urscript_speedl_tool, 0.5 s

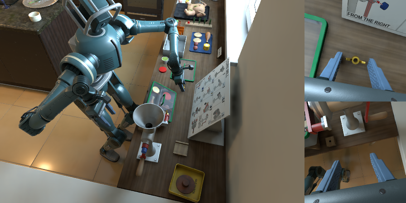R -184 776 558, 41 91 -8, -21 1 -98, 60. L 206 1003 977, 35 93 -5, -17 1 -98, 52. Base. Camera 1020, 0 76 65, 100 0 0

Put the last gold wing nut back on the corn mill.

speedl(in_tool([0.000, 0.000, 0.000, 0.00, 0.00, 0.00]), a=5) # right
rq_move(116) # right
speedl(in_tool([0.000, -0.001, 0.010, 0.00, 0.01, -0.01]), a=5) # left
rq_move(227) # left
set_base([0.000, 0.000, 0.000])
